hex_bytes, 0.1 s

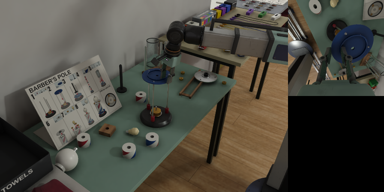R 101 631 1072, -12 98 13, -67 -17 72, 29. Base. Camera 893, 0 56 83, 100 0 0

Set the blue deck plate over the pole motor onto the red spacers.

8017FD80D800800800CCE800800800
